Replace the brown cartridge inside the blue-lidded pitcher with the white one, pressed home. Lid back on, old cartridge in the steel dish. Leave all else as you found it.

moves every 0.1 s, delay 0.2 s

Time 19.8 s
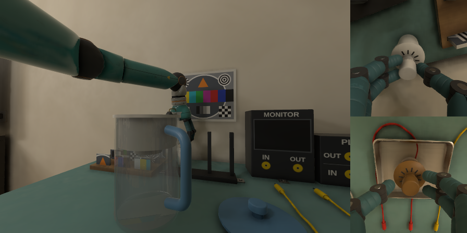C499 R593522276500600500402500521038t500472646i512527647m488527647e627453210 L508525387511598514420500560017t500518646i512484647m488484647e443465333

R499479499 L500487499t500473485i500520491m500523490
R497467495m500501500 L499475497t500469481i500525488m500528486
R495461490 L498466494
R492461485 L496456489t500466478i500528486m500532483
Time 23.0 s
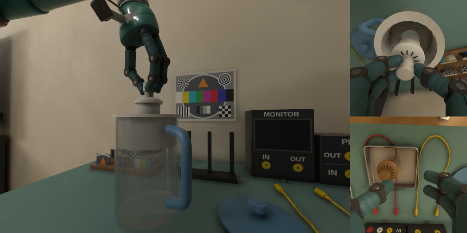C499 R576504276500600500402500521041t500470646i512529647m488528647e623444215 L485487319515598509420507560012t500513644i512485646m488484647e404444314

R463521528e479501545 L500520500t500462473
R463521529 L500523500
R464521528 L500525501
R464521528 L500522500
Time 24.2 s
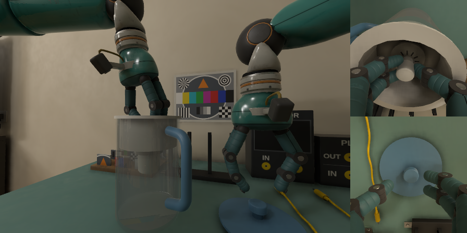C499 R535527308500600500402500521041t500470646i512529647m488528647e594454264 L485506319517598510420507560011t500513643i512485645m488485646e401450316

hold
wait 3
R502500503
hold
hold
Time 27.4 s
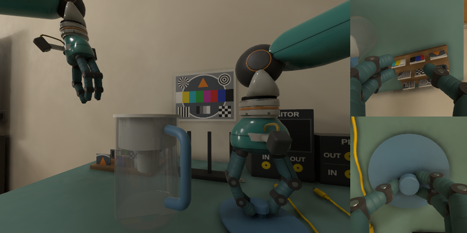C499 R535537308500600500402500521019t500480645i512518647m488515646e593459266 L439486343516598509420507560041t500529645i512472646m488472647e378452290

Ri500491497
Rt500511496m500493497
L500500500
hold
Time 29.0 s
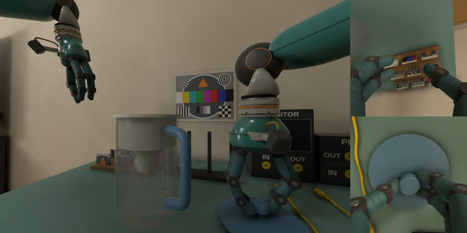C499 R535536308500600500402500521018t500481645i512518647m488515646e593458265 L434486345516598510420507560041t500529645i512472646m488472647e377453288

R488449503500498500500
R487448503
R487448503499499500500
R486448503499498500500e484476498
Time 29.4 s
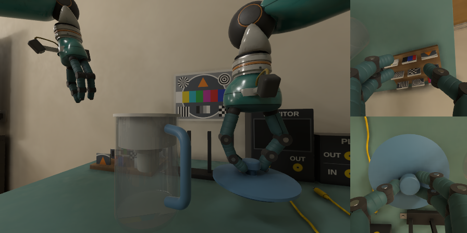C499 R531517309500600501402500519017t500482645i512517647m488515646e591448264 L434485345515598510420507560041t500529645i512472646m488472647e377453289

R483450503500498500500e480476499
R479452504500498500500e475478501
R470463506e467484506
R459473509500498500500e458489510
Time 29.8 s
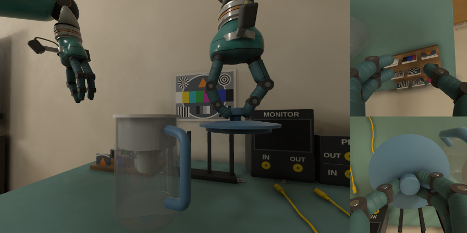C499 R525494310500600500401500517017t500482645i512517647m488515646e584438264 L434486345516598510420507560041t500529645i512472646m488472647e377453288

R452487511e452495512 L500500500
R449497511500499500500e450501512
R450505511501498500500e451506511
R454508510e454508508
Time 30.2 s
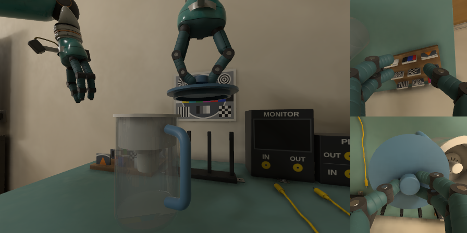C499 R509482314500600499401500515017t500482645i512517647m488515646e566433267 L434486345515598510420507560041t500529645i512472646m488472647e377453289

R465508508e464508505
R477506505e475506503
R488503502e488503501
R496501501500499500500e496501499
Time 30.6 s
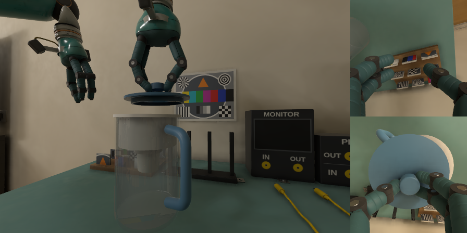C499 R489485318500600500401500513017t500482645i512517647m488515646e547436271 L434486345516598510420507560041t500529645i512472646m488472647e377453288

hold
hold
R500504501499500498500
R500509502498500495500
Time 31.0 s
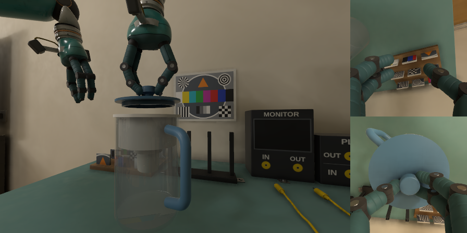C499 R486486319500600500401500512017t500482645i512517647m488515646e543437271 L434486345515598510420507560041t500529645i512472646m488472647e377453289

R499511502498500495500
R498508500
R498506500
R498504500500500502500
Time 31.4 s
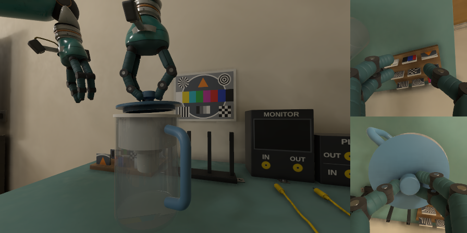C499 R486489319505600498401506512017t500482645i512517647m488515646e539439272 L434486345516598510420507560041t500529645i512472646m488472647e377453288

R499504501500500504500
R502504500501500505500
R503505500501500505500
R502504500500500504500
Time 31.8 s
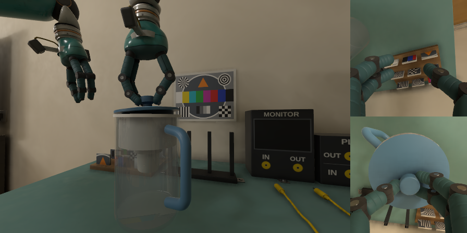C499 R485491319503600497401504512017t500482645i512517647m488515646e540440273 L434486345516598510420507560041t500529645i512472646m488472647e377453289

hold
hold
hold
Rt500513495i500488496m500490496
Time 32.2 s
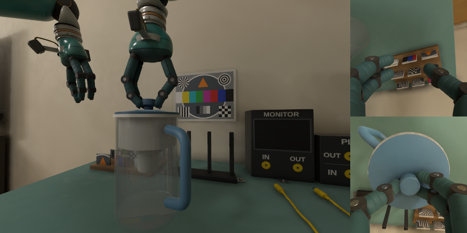C499 R486492319498600498401498512017t500482645i512517647m488515646e545441273 L434486345516598510420507560041t500529645i512472646m488472647e377453289

R500501500t500499500i500499500m500499500
R500500500t500498500i500501500m500501500
R500498500t500498500i500503500m500503500
R500488500t500497500i500504500m500504500
R502478498t500493500i500509500m500510500
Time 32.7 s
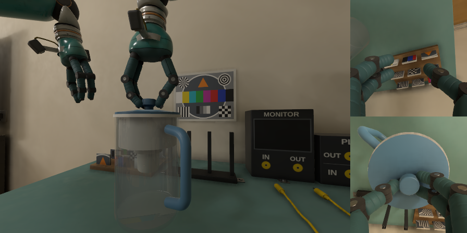C499 R486492319498600498401498512021t500479645i512519647m488516646e545441273 L434486345516598510420507560041t500529645i512472646m488472647e377453289

R511473489t500489500i500511499m500513500e511481492
R521474480t500492500
R531480473i500505500m500506500
R536486468
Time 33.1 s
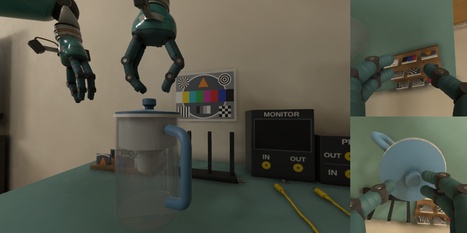C499 R489483316498600498401498512039t500471645i512528647m488526646e546436271 L434486345516598510420507560041t500529645i512472646m488472647e377453288

R536490468
R532491470e540489483
R524493477
R516496485
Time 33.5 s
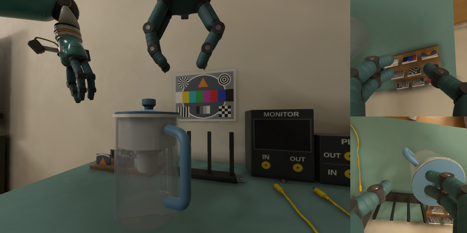C499 R504477303498600499401498512045t500469645i512531647m488530646e566430266 L434486345516598510420507560041t500529645i512472646m488472647e377453288

R508499493
R503500498
hold
hold
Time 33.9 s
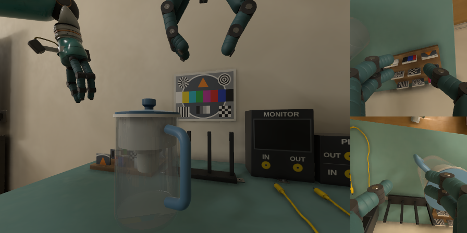C499 R510475297498600498401498512045t500469645i512531647m488530646e575428261 L434486345516598510420507560041t500529645i512472646m488472647e377453288

hold
hold
hold
hold
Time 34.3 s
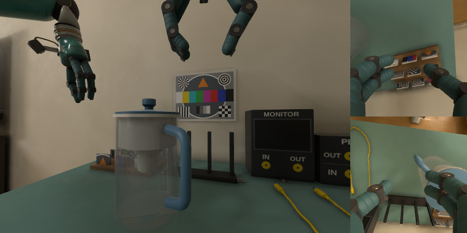C499 R510475297498600498401498512045t500469645i512531647m488530646e575428261 L434486345516598510420507560041t500529645i512472646m488472647e377453289

hold
hold
hold
hold
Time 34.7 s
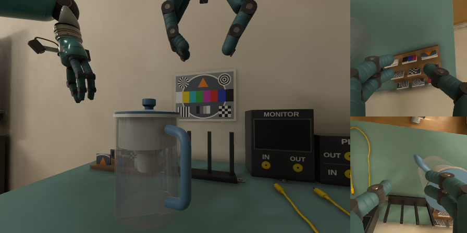C499 R510475297498600498401498512045t500469645i512531647m488530646e575428261 L434486345516598510420507560041t500529645i512472646m488472647e377453289

done
